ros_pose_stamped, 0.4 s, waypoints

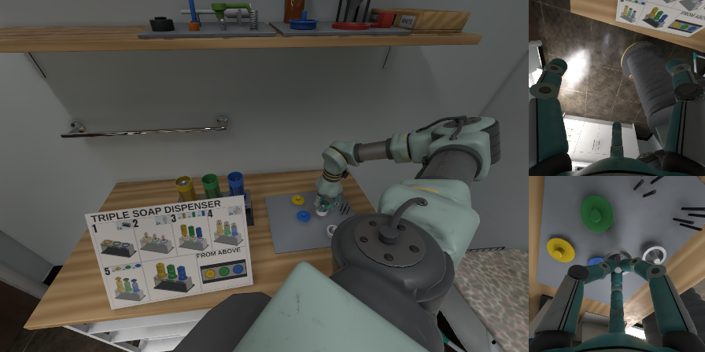R 235 -600 92, 0 0 -100, -73 68 0, 6, tips 0 -10 146, 11 7 146, -9 5 146. L 430 141 483, 0 0 -100, 0 -100 0, 142, tips 0 82 147, 71 -41 147, -71 -41 147. Base. Head -50 41. Camera 79 -67 694, 48 -57 -66, -76 -65 0
right_pose: {position: {x: 0.2350, y: -0.5999, z: 0.0920}, orientation: {x: -0.401, y: 0.916, z: 0.000, w: 0.001}}
right_gripper: {position: 0.0059}
right_thumb: {thumb_x: 0.0000, thumb_y: -0.0099, thumb_z: 0.1460}
right_index: {index_x: 0.0109, index_y: 0.0067, index_z: 0.1456}
right_middle: {middle_x: -0.0088, middle_y: 0.0049, middle_z: 0.1460}
left_pose: {position: {x: 0.4297, y: 0.1408, z: 0.4828}, orientation: {x: -1.000, y: 0.000, z: 0.001, w: 0.001}}
left_gripper: {position: 0.1421}
left_thumb: {thumb_x: 0.0000, thumb_y: 0.0820, thumb_z: 0.1466}
left_index: {index_x: 0.0711, index_y: -0.0410, index_z: 0.1465}
left_middle: {middle_x: -0.0711, middle_y: -0.0410, middle_z: 0.1465}
base: {forward: 0.0000, left: 0.0000, turn_left: 0.000}
head: {pan: -0.867, tilt: 0.721}

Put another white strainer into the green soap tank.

right_pose: {position: {x: 0.2808, y: -0.5640, z: 0.2099}, orientation: {x: -0.401, y: 0.916, z: 0.001, w: 0.001}}
right_gripper: {position: 0.0000}
right_thumb: {thumb_x: 0.0000, thumb_y: 0.0057, thumb_z: 0.1373}
right_index: {index_x: -0.0078, index_y: -0.0045, index_z: 0.1329}
right_middle: {middle_x: 0.0099, middle_y: -0.0060, middle_z: 0.1328}
left_pose: {position: {x: 0.4294, y: 0.1411, z: 0.4829}, orientation: {x: -1.000, y: 0.000, z: 0.001, w: 0.000}}
base: {forward: -0.0001, left: -0.0001, turn_left: 0.000}
head: {pan: -0.865, tilt: 0.721}
